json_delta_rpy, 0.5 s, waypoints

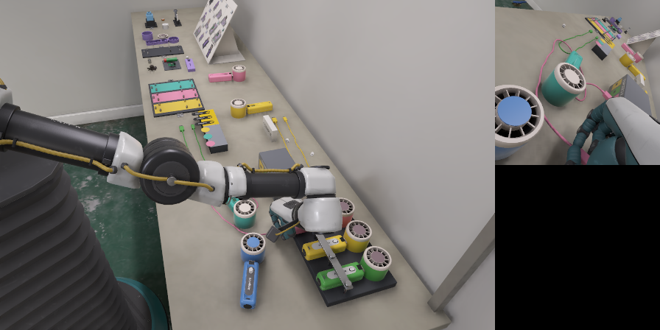R 482 -447 25, 7 7 -99, 33 94 9, 0, tips 22 38 107, 19 51 108, 7 45 66, -10 42 58, -21 41 53. Base. Camera 20 -756 729, 55 51 -66, 69 -72 1

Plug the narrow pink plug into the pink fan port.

{"arm": {"position": {"x": 3.0, "y": -1.2, "z": 4.6}, "rotation": {"roll": -0.1, "pitch": -0.2, "yaw": 0.0}, "thumb": {"thumb_x": -1.0, "thumb_y": 19.1, "thumb_z": -12.0}, "index": {"index_x": 3.9, "index_y": -17.0, "index_z": -13.0}, "middle": {"middle_x": 0.0, "middle_y": 0.1, "middle_z": -0.5}, "ring": {"ring_x": 0.0, "ring_y": 1.0, "ring_z": -0.6}, "little": {"little_x": 0.0, "little_y": 1.0, "little_z": -1.0}}, "base": {"forward": 0.2, "left": 0.2, "turn_left": 0.0}}
